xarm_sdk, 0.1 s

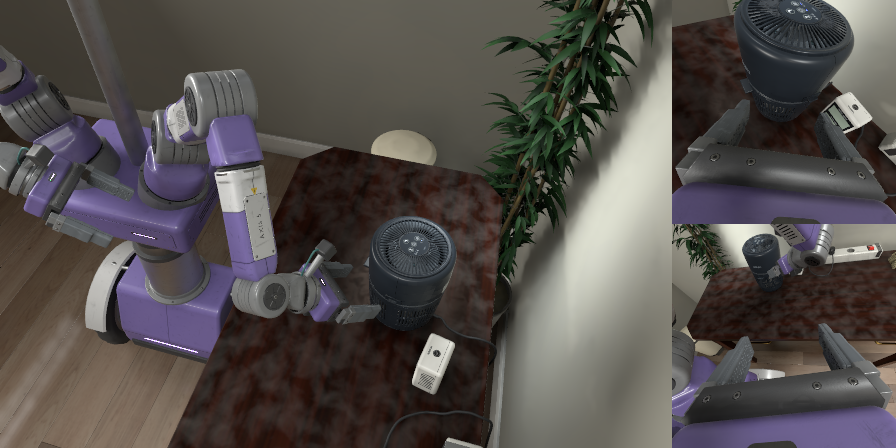R 297 194 306, -14 81 -57, 98 17 0, 92. L 228 603 143, -57 59 -57, 72 70 0, 92. Camera 755 695 976, -62 -16 -77, -26 96 1
right.set_servo_cartesian([296.6, 193.9, 305.9, 179.9, -54.9, 100.1])
right.set_gripper_position(832)
left.set_servo_cartesian([227.9, 602.6, 143.5, -180.0, -55.1, 134.2])
left.set_gripper_position(829)

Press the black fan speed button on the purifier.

right.set_servo_cartesian([296.6, 194.0, 305.7, 179.8, -54.9, 100.2])
left.set_servo_cartesian([221.3, 608.7, 94.5, -180.0, -54.9, 134.2])
